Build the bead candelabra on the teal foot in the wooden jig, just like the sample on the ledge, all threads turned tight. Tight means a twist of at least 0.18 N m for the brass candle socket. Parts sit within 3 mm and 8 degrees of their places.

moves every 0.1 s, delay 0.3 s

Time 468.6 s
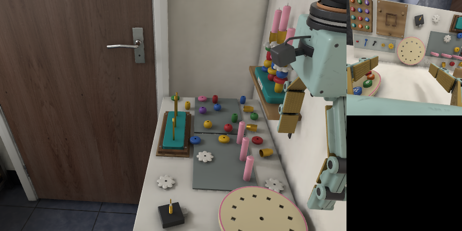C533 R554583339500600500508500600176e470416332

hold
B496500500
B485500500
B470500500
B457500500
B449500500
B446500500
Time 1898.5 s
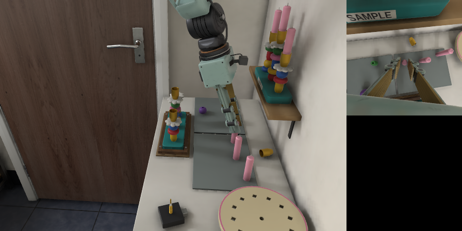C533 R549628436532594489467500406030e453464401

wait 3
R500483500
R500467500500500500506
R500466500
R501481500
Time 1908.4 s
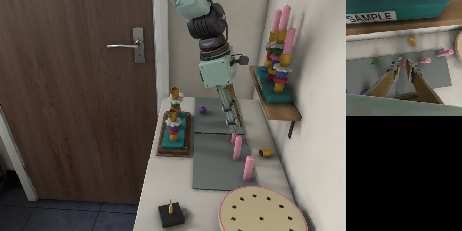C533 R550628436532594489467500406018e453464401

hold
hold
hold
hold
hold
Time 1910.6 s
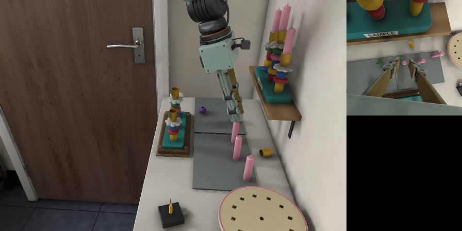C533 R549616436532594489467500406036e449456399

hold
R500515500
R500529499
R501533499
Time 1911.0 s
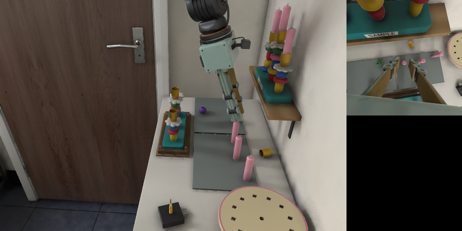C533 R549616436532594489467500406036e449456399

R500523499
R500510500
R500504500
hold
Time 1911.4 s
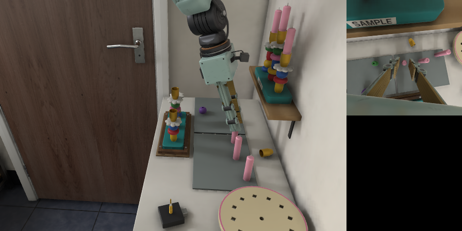C533 R550627436532594489467500406036e453463401

R500500500500500500478
hold
hold
hold
hold
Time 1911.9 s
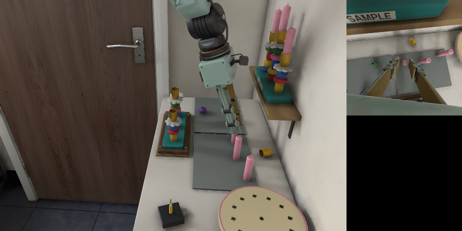C533 R550628436532594489467500406036e453464401

hold
hold
R500500500500500500493
R500500500500500500504
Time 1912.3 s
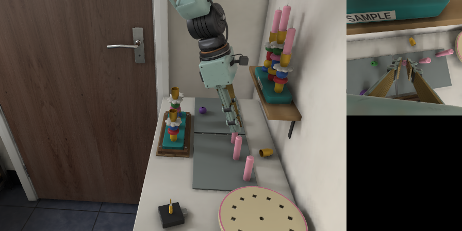C533 R550628436532594489467500406018e453464401

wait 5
R500491500
R500484500
R499490500
R500504501
R501512501
R500510500
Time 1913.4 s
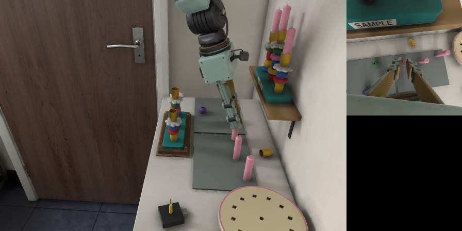C533 R549624436532594489467500406018e452461400

R500506500
hold
hold
hold
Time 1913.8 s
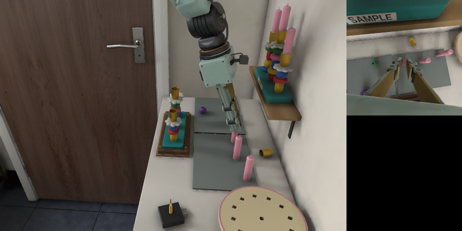C533 R550628436532594489467500406018e453464401

R500500500500500500511
hold
hold
hold
hold
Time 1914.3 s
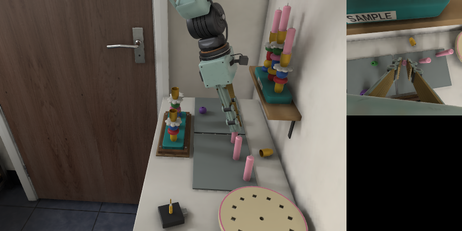C533 R550628436532594489467500406030e453464401

hold
hold
hold
hold
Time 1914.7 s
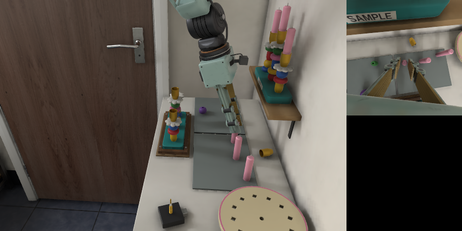C533 R550628436532594489467500406030e453464401

R500483500
R500468500500500500506
R499467500
R500481500
R500493500
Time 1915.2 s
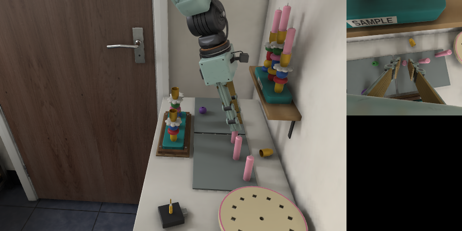C533 R549621436533594489467500406030e450460400

hold
hold
hold
hold
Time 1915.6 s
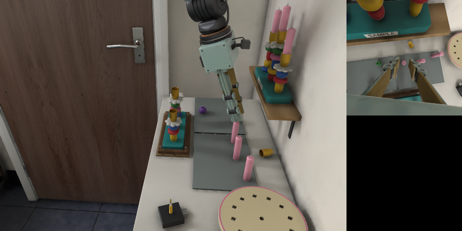C533 R549616436532594489467500406036e449456399

hold
R500515500
R500529500
R501533500
R500523499
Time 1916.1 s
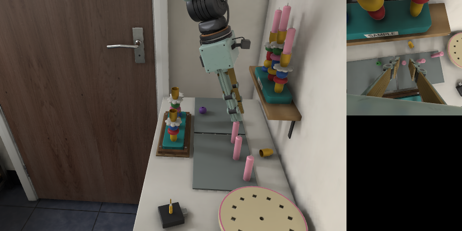C533 R549617436532594489467500406036e449458399

R500510500
hold
hold
R500500500500500500478
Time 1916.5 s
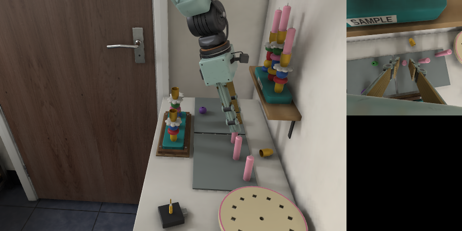C533 R550628436532594488467500406036e453464401

hold
hold
hold
hold
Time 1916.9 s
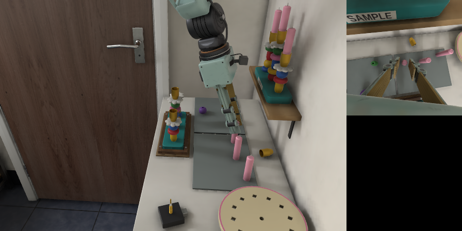C533 R550628436532594489467500406033e453464401

hold
R500500500500500500493
R500500500500500500504
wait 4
R500491500
R500484500
R499490499
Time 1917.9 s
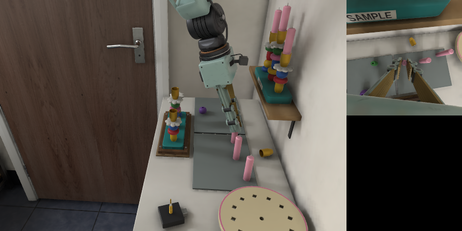C533 R550628436532594488467500406018e453464401

R500504500
R501511500
R500510500
R500506500
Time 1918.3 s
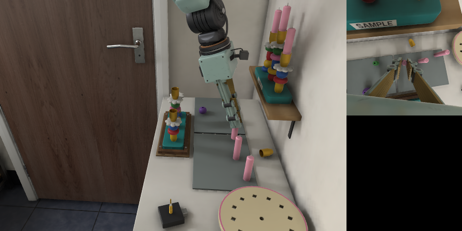C533 R549625436532594489467500406018e452462401

R500503500
hold
hold
R500500500500500500511
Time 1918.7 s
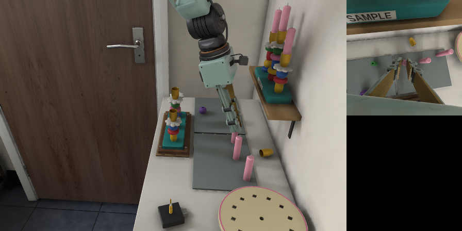C533 R550628436532594489467500406018e453464401

hold
hold
hold
hold
hold
